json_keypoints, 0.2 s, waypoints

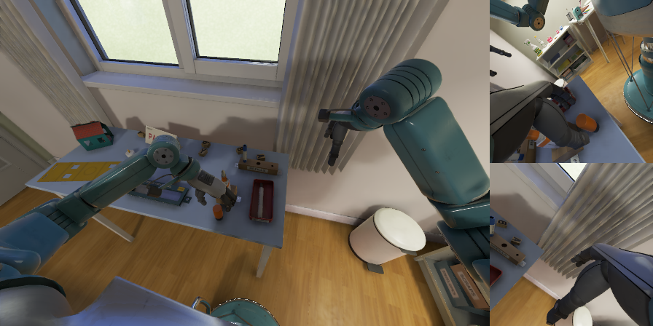R 565 -107 247, 0 0 -100, 100 0 0, 96, tips 15 -12 123, 21 106 124, 4 106 125. L 386 182 88, 0 0 -100, -13 99 0, 62, tips 15 -8 124, 24 -86 125, 7 -86 125. Base. Camera 167 23 547, 66 20 -73, 29 -96 0
{"right": {"points": [565.3, -107.3, 367.0, 507.2, -107.3, 247.1, 623.2, -107.4, 247.0], "thumb": [15.0, -12.0, 123.1], "index": [21.2, 105.6, 124.3], "middle": [4.0, 106.3, 125.3]}, "left": {"points": [385.9, 181.4, 208.5, 380.7, 222.7, 88.7, 391.0, 141.1, 88.3], "thumb": [15.0, -8.4, 124.3], "index": [23.9, -85.6, 125.4], "middle": [6.6, -85.7, 125.0]}, "base": [0.0, 0.0, 0.000]}

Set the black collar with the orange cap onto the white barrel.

{"right": {"points": [565.3, -107.4, 367.2, 507.2, -107.4, 247.2, 623.2, -107.5, 247.1]}, "left": {"points": [385.9, 181.4, 189.6, 381.8, 213.7, 69.7, 389.8, 150.0, 69.4], "thumb": [15.0, -19.1, 124.3], "index": [23.9, -75.4, 125.4], "middle": [6.6, -75.5, 125.0]}, "base": [-0.1, 0.0, 0.000]}
